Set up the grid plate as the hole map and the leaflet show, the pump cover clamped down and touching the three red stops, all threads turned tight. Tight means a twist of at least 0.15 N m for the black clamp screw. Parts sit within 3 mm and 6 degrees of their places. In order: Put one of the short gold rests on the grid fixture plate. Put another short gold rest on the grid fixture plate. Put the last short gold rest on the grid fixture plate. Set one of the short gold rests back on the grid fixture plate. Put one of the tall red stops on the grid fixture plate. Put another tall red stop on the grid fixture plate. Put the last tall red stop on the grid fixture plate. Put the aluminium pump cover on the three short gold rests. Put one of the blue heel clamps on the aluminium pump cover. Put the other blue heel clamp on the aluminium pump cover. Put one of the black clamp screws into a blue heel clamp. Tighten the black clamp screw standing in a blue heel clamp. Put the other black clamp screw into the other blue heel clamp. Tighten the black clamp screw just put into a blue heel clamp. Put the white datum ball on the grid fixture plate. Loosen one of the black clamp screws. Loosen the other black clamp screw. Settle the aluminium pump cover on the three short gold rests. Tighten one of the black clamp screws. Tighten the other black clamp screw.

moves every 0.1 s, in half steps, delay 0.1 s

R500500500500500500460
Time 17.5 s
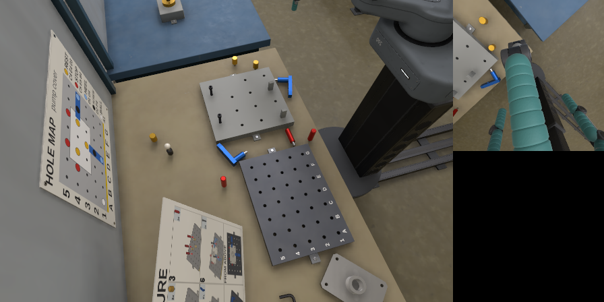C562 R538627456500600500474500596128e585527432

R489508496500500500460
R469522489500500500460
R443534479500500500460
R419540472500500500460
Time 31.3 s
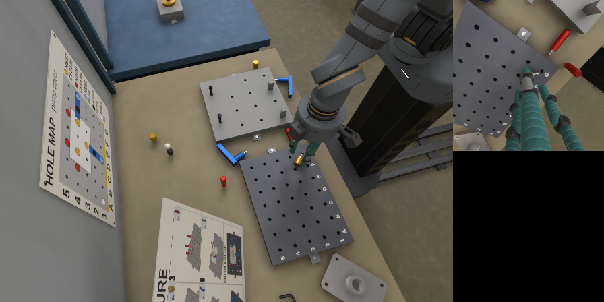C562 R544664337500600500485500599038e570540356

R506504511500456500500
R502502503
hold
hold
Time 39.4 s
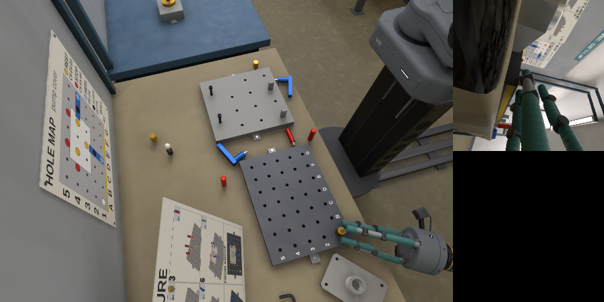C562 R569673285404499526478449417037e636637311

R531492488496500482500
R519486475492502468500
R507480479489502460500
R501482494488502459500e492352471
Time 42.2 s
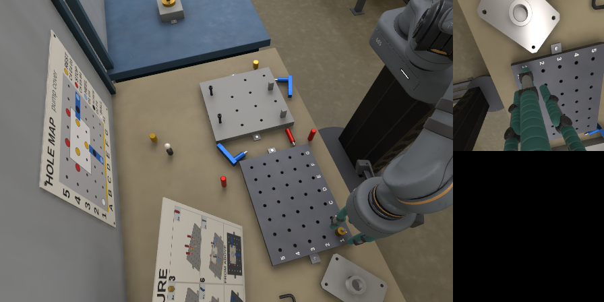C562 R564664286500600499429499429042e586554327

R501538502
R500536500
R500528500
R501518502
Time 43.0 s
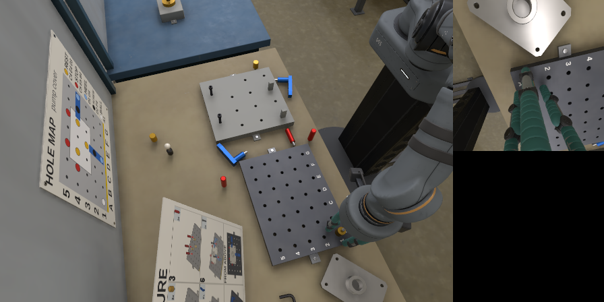C562 R564674286501600501429501429042e583559323

R500500500500500500460
R500500500500500500460
hold
hold
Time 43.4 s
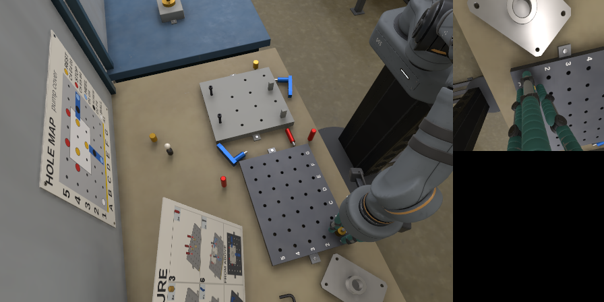C562 R564674286501600501429501429023e583559323

hold
hold
hold
hold
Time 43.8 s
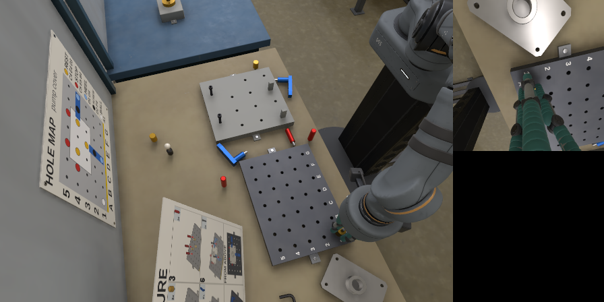C562 R564674286501600501429501429018e583559323

hold
hold
hold
R500484500
R498466501
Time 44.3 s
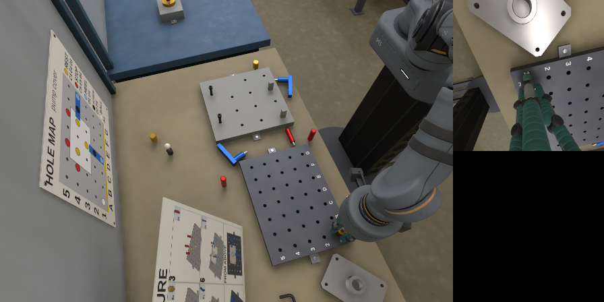C562 R564674286501600501429501429018e583559323

R492456509
R479458519
R457466536
R438478554
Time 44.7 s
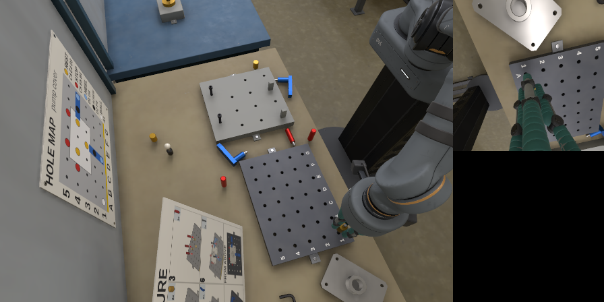C562 R562666288500600500429501429018e584554327

R429490561
R428498564
R431508562501500502500
R435516556
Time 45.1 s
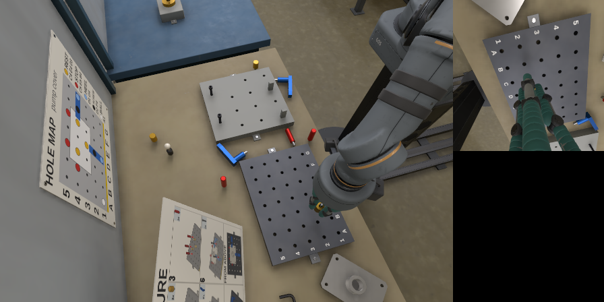C562 R548663300501600501429501429018e574551336

R452524543
R470526526
R487516510
R498504501
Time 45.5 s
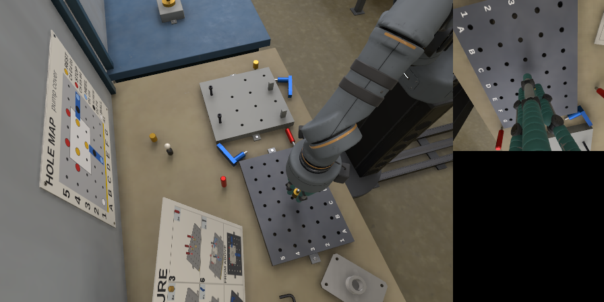C562 R537668310501600501429501430018e566553340

hold
hold
R500504500498500501500
R499510498498500504500
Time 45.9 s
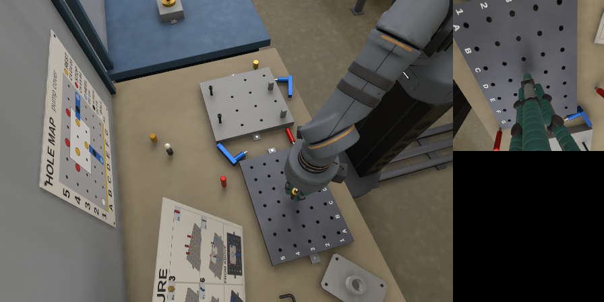C562 R537668310500600501429501429018e566553340

R500510500
R500508500
R500508500
R500510500
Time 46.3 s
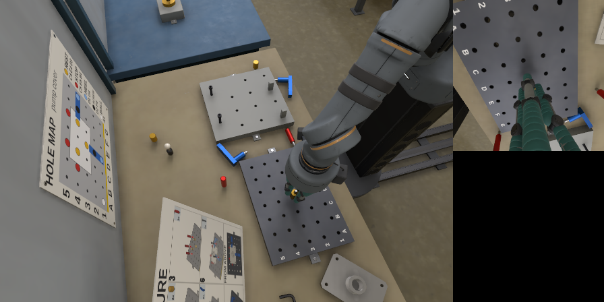C562 R537670310498600500429499429018e566554340

R500512500
R500512500
R500512500
R500512500
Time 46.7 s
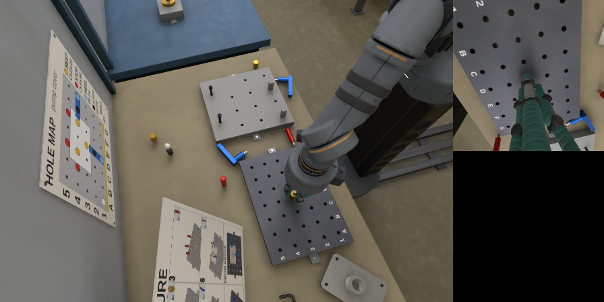C562 R537673310498600500429499429018e565555339

hold
R500502500
hold
hold
R500500500500500500514
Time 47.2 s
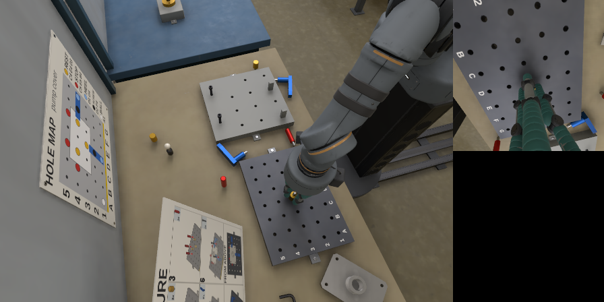C562 R537674310498600500429499429018e565556338

hold
hold
hold
hold
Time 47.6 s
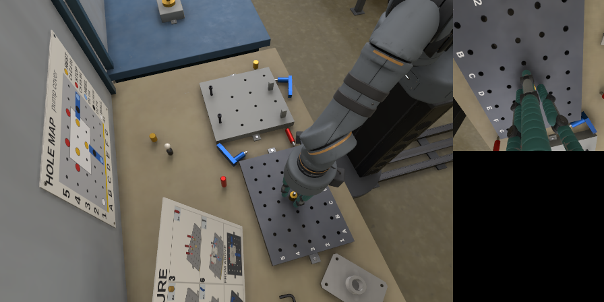C562 R537674310498600500429499429032e565556338

hold
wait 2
R500482500
R500462503500502500500
R498450514500512500500e518470519
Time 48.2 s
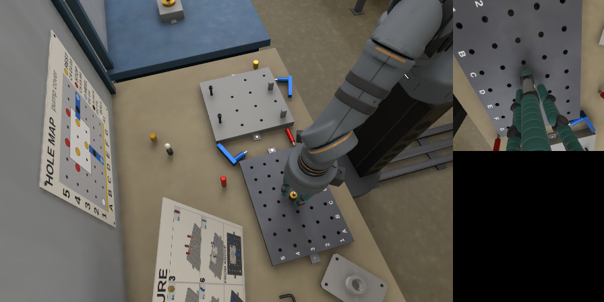C562 R537672310498600500429499430032e565555339

R496450534499528498500e518466529
R492456565499546498500e509460547
R486466592500562500500
R481476609499572498500
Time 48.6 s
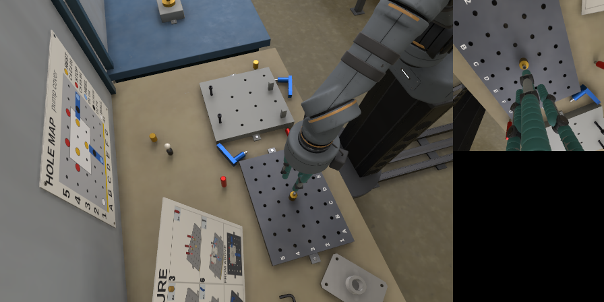C562 R536662320498600499413498450032e569547346

R483482610500576497500
R483486610500578497500
R484490612502580499500
R484492612502582499500
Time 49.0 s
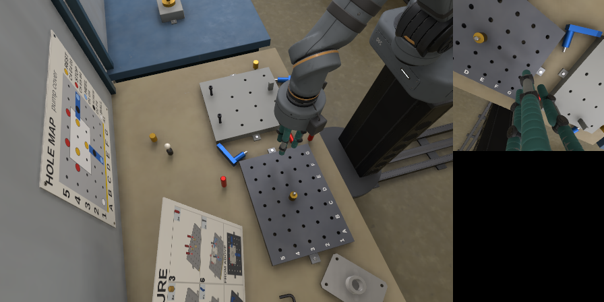C562 R532658344499600499400499505032e568540360

R484494612500584497500
R484496612500584497500
R484498612502584499500
R483500610502584499500
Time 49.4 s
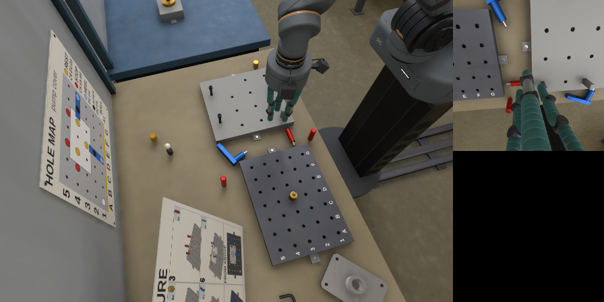C562 R528656368499600499423500563032e566537374

R484502612500584500500
R482502613500584500500
R482504613502584499500
R483506610502582499500e481516556
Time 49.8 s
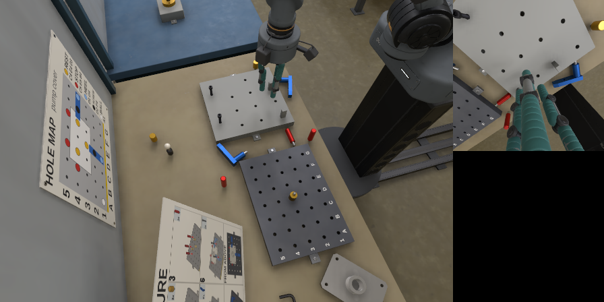C562 R525657392499600498476501597032e563537388

R483508610502580499500
R484510609502576499500
R483514610500574500500
R483520608500570500500
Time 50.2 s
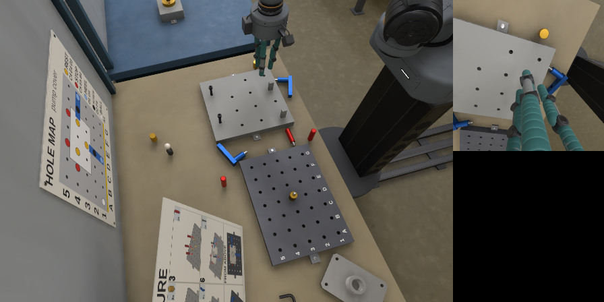C562 R521659416500600499534501594032e558540401

R485524601503562500500
R489530573503544500500
R493530543501526502500
R496518518
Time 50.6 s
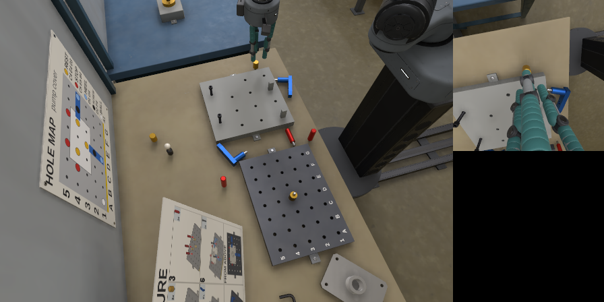C562 R518665434500600499569501573032e552546415

hold
hold
hold
R499516498502500499500
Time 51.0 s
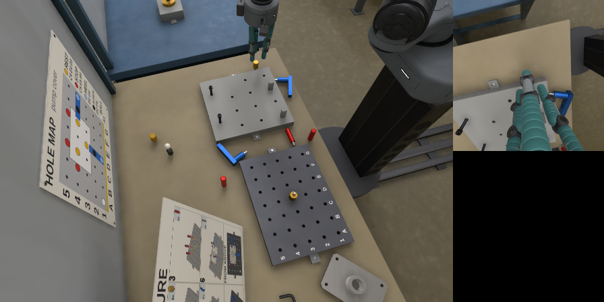C562 R518666436499600499570501571032e551547417

R497532500
R496538498502500499500
R499534498
R502526499
